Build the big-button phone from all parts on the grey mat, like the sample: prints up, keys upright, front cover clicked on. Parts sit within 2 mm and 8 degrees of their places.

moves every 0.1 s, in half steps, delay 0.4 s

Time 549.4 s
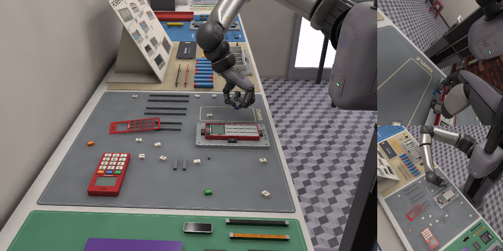C531 R527606453487599494597511476001t514529591i515549592m506537556r491535550e546533519

hold
R498508491
hold
hold
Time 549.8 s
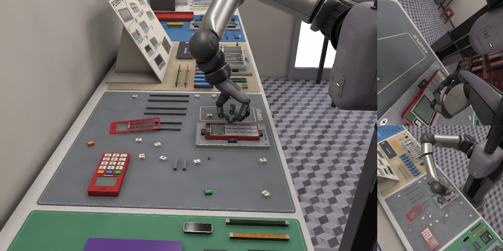C531 R521607438484598489598515490001t514529591i515549592m506537556r491535550e535534503

hold
hold
hold
R501506502496500501500
R501512502491502502500
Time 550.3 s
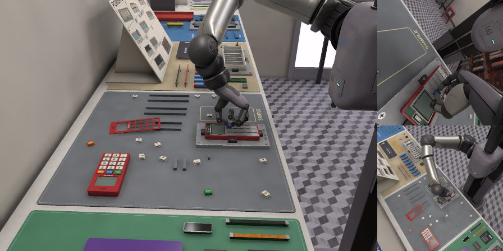C531 R521609437484598489598515490001t514529591i515549592m506537556r491535550e534534502

R501514502491502502500
hold
R503504500497500500500
R506500501
hold
R504500502
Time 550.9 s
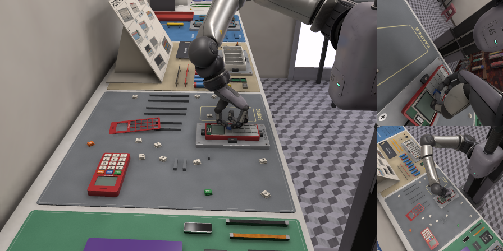C531 R521610437483597485598515489001t514529591i515549592m506537556r491535550e535536504

R503500500
R503500500
hold
hold
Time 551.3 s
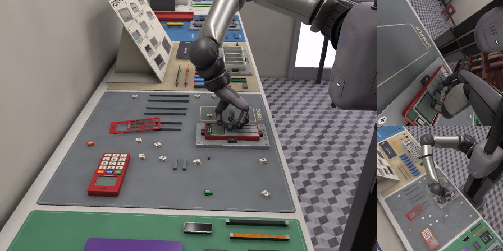C531 R522611437483597484598515489001t514529591i515549592m506537556r491535550e535536504

Rt501502499i500499499
Rt501500500i500501500
Rt500498500i500502500
Rt500497500i500503500
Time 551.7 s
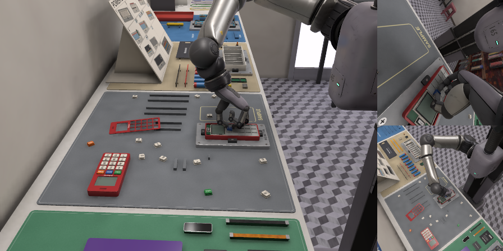C531 R522611437483597484598515489001t514528591i515548592m506537556r491535550e535536505

R502498499t500496500i500504500
Rt500499500i499503500m500500503r500499502
Rm500500504r500499504
Rm500500505
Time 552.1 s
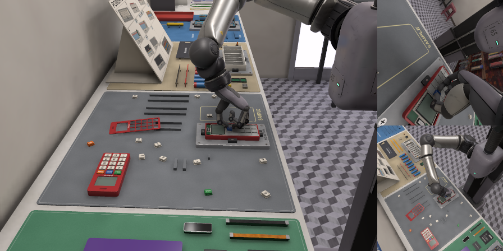C531 R522611438483597484598515489003t514527591i515549592m506537556r491535550e535536505

Rr500500503
hold
R500490503
R496474514502502499500m500500501r500500501
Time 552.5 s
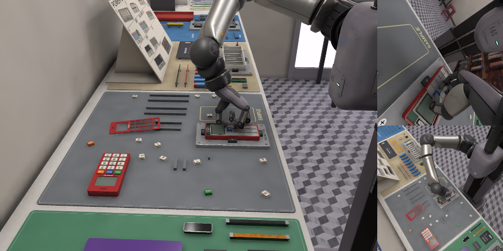C531 R522611438483597484598515489007t514525591i515553592m506536559r492534553e535536505

R487466538503510498500
R473472572506520495500
R461484605508532491500
R451492628508542488500
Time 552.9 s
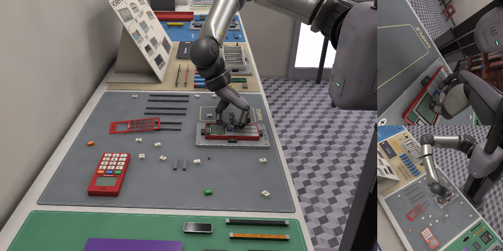C531 R522610438483597484598515489006t514526591i515553592m506536562r492534555e536535505

R449498641509548485500
R448500644509552483500
R449500641509550483500
R451498634508548484500
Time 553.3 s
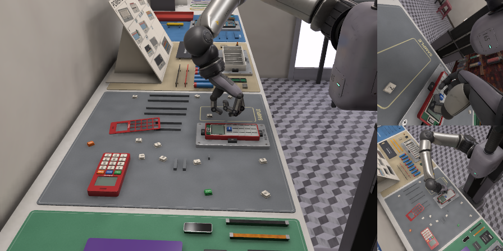C531 R517606451485598489597512477006t514526591i515553592m506536562r492534556e542535515

R457504619504540486500
R463512601504532489500
R473522572504522492500
R485528542
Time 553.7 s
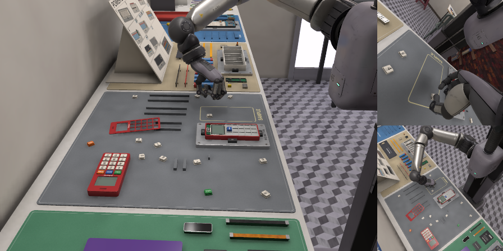C531 R508606476493600497586504450006t514526591i515553592m506536562r492534556e548538523

R494528518502506499500
hold
hold
hold
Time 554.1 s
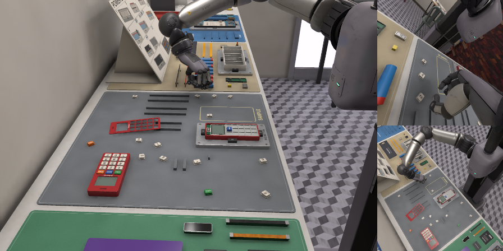C531 R502608493500600499576500435006t514526591i515553592m506536562r492534556e549541525

hold
hold
hold
R502500499
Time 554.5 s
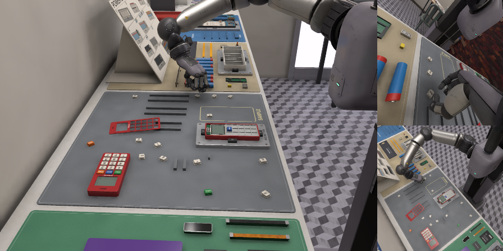C531 R501611494500600500575500433006t514526591i515553592m506536562r492534556e548542525

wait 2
R503510500
R506520501500502500500
R506526501
R503524500
hold
R502506499
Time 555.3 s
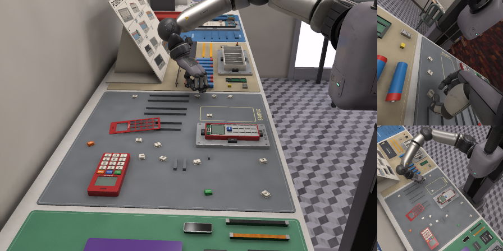C531 R501612494500600500575500433006t514526591i515553592m506536562r492534556e548543525

hold
hold
hold
Rt501504500i501496500
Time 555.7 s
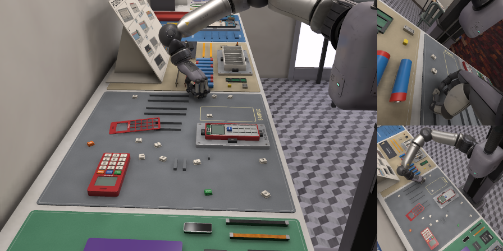C531 R502616495500600500574500433006t514526591i515553592m506536562r492534556e548544525

Rt501505500i501495500
Ri501495500
Rt500500499i500499499
Rt500502498i500497498m500500498r500500498
Rm500500497
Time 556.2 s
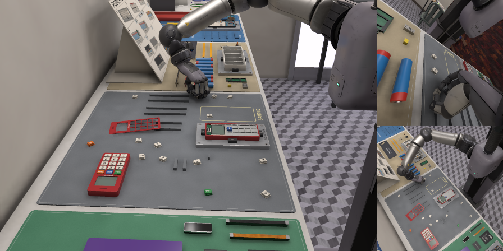C531 R502616495500600500574500433003t514528591i515551592m506536562r492534556e548544525

R502496499t500503498r500500497
R502480499500496500500m500500497
R504458492500488500500r500500498
R512444473500466503500m500500498r500500498e502480496
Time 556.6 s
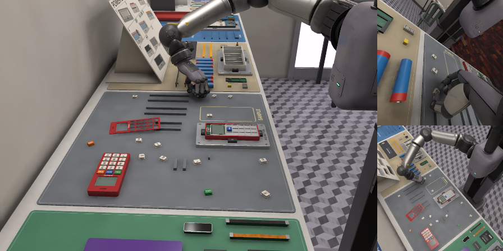C531 R502616495500600500574500433003t514527591i515550592m506536561r492534554e548544525

R521440450499444506500
R531458427498422507500
R535476416498408507500
R539492410498402507500
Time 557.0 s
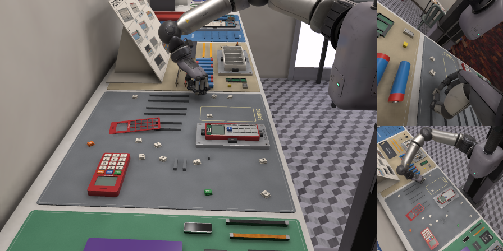C531 R502611494499600499578500438003t514528591i515550592m506536558r492534552e548542525

R537496412495398507500
R537498414493398508500
R535498416492398506500
R535498419491398505500
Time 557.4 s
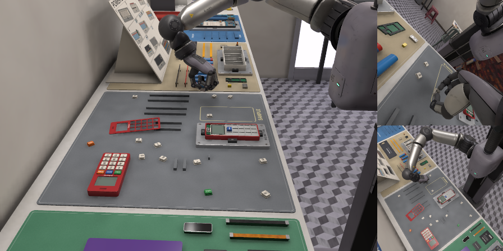C531 R508606481496600497599504483003t514528591i515550592m506536557r492534551e545538519

R534498417491398502500
R535498416491398502500
R535500413491400502500
R535500413492406499500
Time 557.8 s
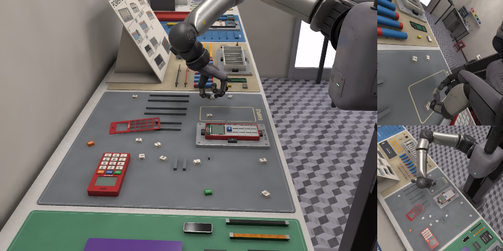C531 R514605466495599490590508543003t514528591i515550592m506536557r492534551e539535510

R534500414492412499500
R530500419493424498500e479502438
R528504429493438498500
R522512447496460498500
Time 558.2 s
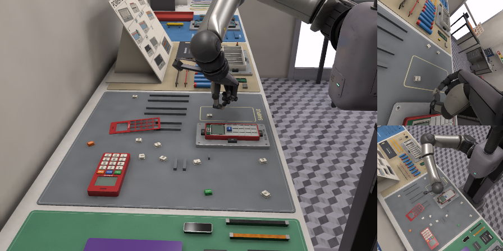C531 R520606452502599485550512586003t514528591i515550592m506536557r492534551e534532500

R517518463499476498500
R509516480
hold
hold
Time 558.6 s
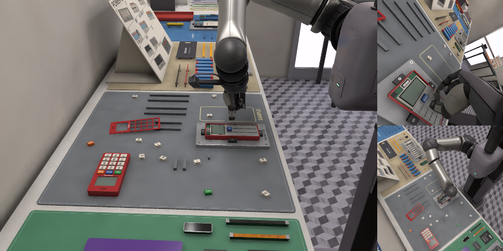C531 R525606439510598484514515598003t514528591i515550592m506536557r492534551e531533490

R500500500
hold
hold
hold
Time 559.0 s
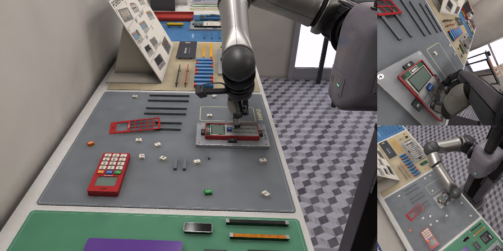C531 R526608437511598484509515598003t514528591i515550592m506536557r492534551e530534487

R502506499
R502512499497498500500
R502514499
R500510500
hold
R500500503
R498500504
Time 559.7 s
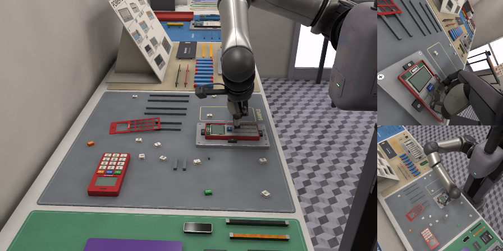C531 R526610437511598483509516598003t514528591i515550592m506536557r492534551e530535487

hold
R497498502
hold
hold
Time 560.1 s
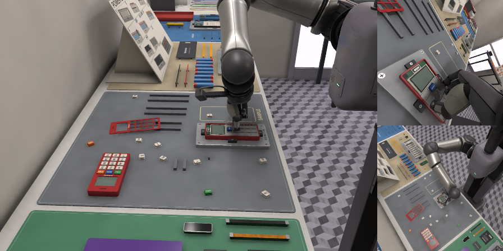C531 R526611437512598483508516598003t514527590i515550592m506536557r492534551e530535488

R500500500
hold
Rt501502499m500500499r500501499
Rt500501500i500499500m500500499r500501500
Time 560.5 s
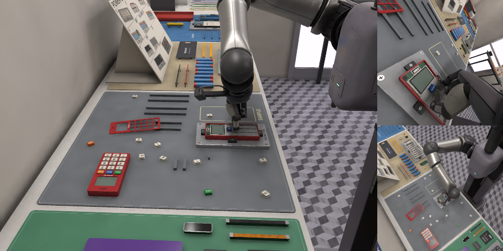C531 R525611438512598483509516598003t514527591i515550592m506536557r492534551e530535488

Rt500499500i500501500m500500501r500499500
Rt500498500i500503500m500500501r500499501
Rt500498500
Ri499503500m500500501
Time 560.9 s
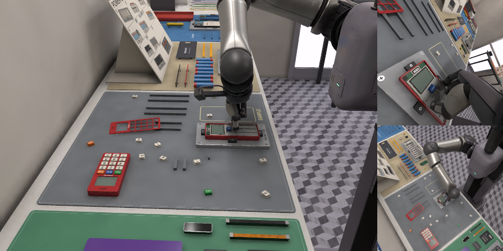C531 R525611438512598483509516598003t514527591i515549592m506536557r492534550e530535488

Rm500500503r500500502
R502498499t501500500i500501500r500500503
R500496497m500500503r500500503
R500482490501494502500r500500503
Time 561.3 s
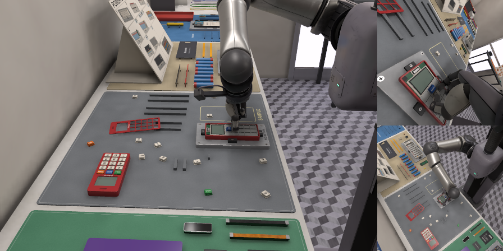C531 R525611438512598483509516598006t514525591i515552592m506536558r492534551e530535488

R494470477503486500500m500500502
R485468453504466502500
R474476429505446503500
R469488412505426506500
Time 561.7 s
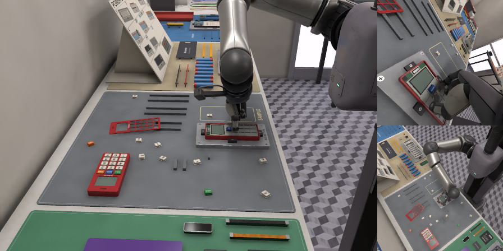C531 R525610438512598483508516598007t514525591i515553592m506536561r492534554e530534488

R467494404505414509500
R468498405503406510500
R470498408503404510500
R471500413502404512500
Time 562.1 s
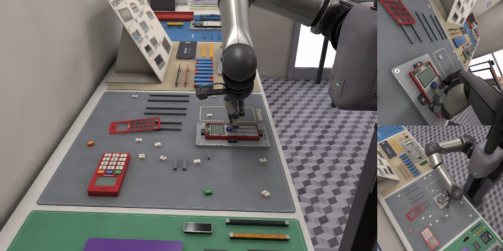C531 R523606432513598487492514599007t515525591i515553592m506536562r492534556e530533481

R473500414500404513500
R471500413497402512500
R471498413496404511500
R470500414496408511500
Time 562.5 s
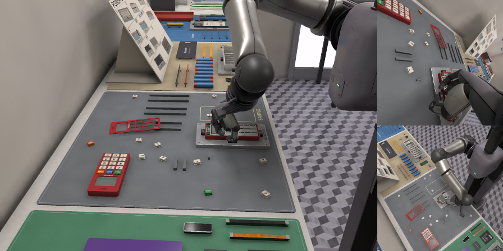C531 R517606416513599497443510581007t515525591i515553592m506536562r492534556e530532467

R470502417495416509500
R473508424495428507500
R477516436494442505500
R486526457495460504500
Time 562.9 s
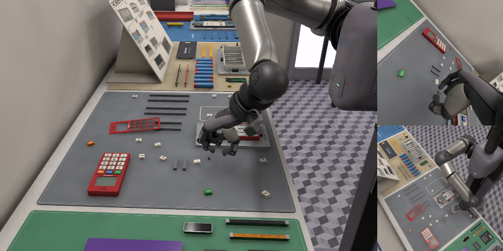C531 R511606399506600502405505531007t515525591i515553592m506536562r492534556e531531461

R491530476497478502500
R498522491498490501500
R500512497
hold
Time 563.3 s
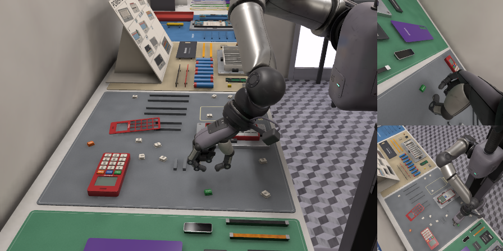C531 R506607387501600501401501489007t515525591i515553592m506536562r492534556e531534459

hold
hold
hold
hold
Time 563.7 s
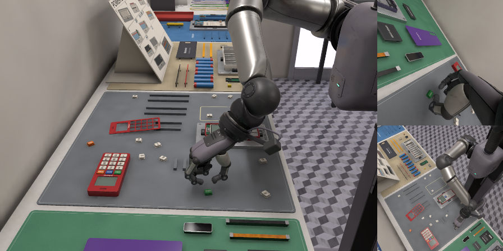C531 R506611385500600500402500483007t515525591i515553592m506536562r492534556e530536458

R503512498500504500500
R503522495500506500500
R505528493
R503524495
R502516499
hold
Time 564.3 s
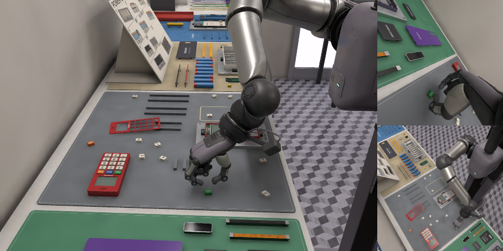C531 R506613385500600500401500484007t515525591i515553592m506536562r492534556e530537457

hold
hold
Rt500504500i500496500
Rt500505500i500495500
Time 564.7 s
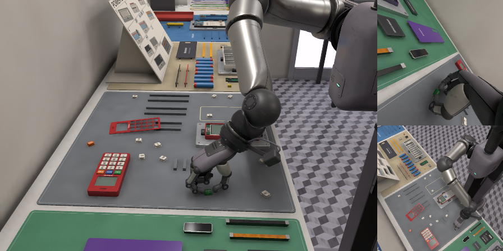C531 R506616384500600500401500485007t515525591i515553592m506536562r492534556e530539456

hold
Rt500500499i500497500
Ri500497498m500500499r500500499
Rt501501498i501497498m500500498r500500498
R502496499t501503498i501497498m500500497r500500497
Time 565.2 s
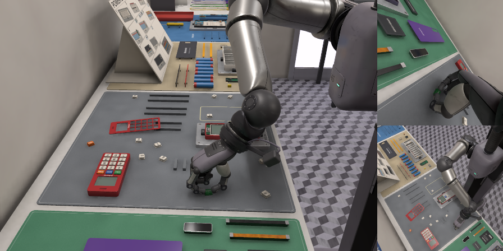C531 R506616384500600500401500485003t515528591i515550592m506536562r492534556e530539456

R503480500500504500500t500504499
R504460505498510501500i500497499m500500497r500500498
R507444522501530504500r500501498
R515442542504552505500m500500498e508470504
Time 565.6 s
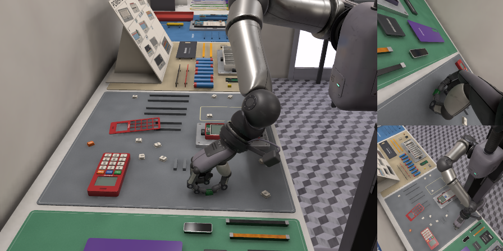C531 R506616384500600500401500485004t515526590i515549591m506536561r492534554e530539456

R521456565507574505500
R527476578508588507500
R529490584509594505500
R529498584511596507500
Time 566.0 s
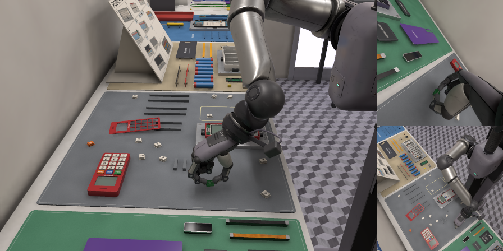C531 R506610386499600500400499495003t514527591i515549592m506536558r492534551e531536457

R528500583511598504500
R528502583512598503500
R528500583513598500500e498502501
R526500584513596497500e501492507
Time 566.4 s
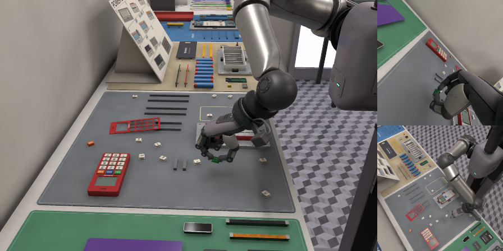C531 R511605401497600506414495550003t514527591i515549592m506536557r492535551e532532456

R525498582512592498500e504478512
R526500581510584497500e502480524
R524502575508572497500e503476526
R521506568506558495500e501480530
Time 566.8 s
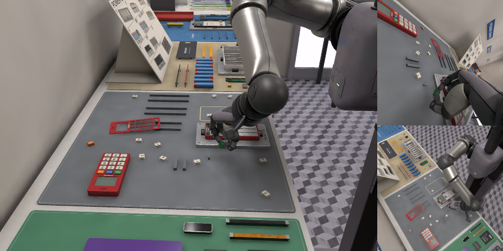C531 R516605415502599513454489588003t514527591i515549592m506536557r492535551e532533456

R514512550503538498500
R511516532503522498500
R507514518
hold
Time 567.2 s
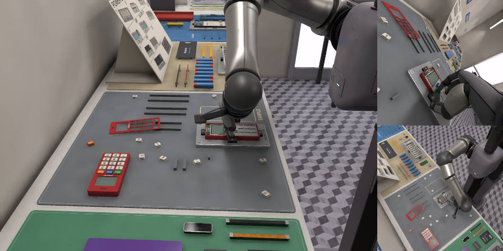C531 R520606429510598515497485599003t514527591i515549592m506536557r492535551e532529460

hold
R502500499
hold
hold
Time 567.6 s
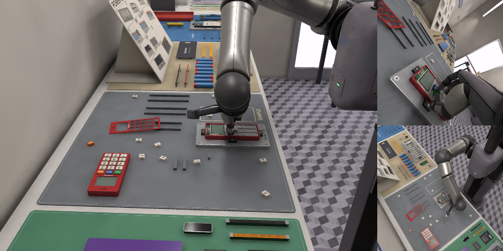C531 R521608433513598515507484598003t514527591i515549592m506536557r492535551e532529462

hold
R502506499499502498500
R502510499
R502512499499504498500
R500508500499502498500
R499504498
R498502497
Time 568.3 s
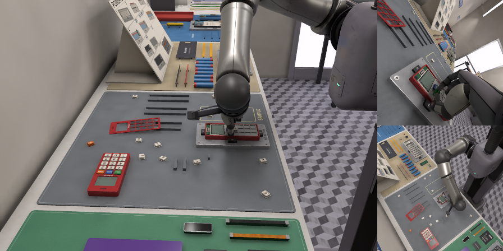C531 R522609433514598515507484598003t514527591i515549592m506536557r492535551e531530462

hold
R499500496
hold
hold
